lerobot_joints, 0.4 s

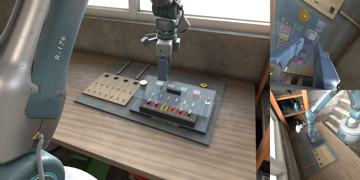R joints 4 34 95 2 45 74, 630 -35 126, 9 2 -100, 98 17 9, 35. Torso joints 144. Base. Camera -29 -254 559, 71 37 -60, 44 -90 -4
{"j1.pos": 4.1, "j2.pos": 34.3, "j3.pos": 95.3, "j4.pos": 2.4, "j5.pos": 45.1, "j6.pos": 74.2, "grip.pos": 39, "t1.pos": 144.2, "forward.pos": 0.0, "left.pos": 0.0, "turn_left.pos": 0.0}

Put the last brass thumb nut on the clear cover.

{"j1.pos": 10.6, "j2.pos": 44.1, "j3.pos": 77.3, "j4.pos": 5.6, "j5.pos": 56.4, "j6.pos": 26.0, "grip.pos": 39, "t1.pos": 144.2, "forward.pos": 0.0, "left.pos": -0.1, "turn_left.pos": 0.0}
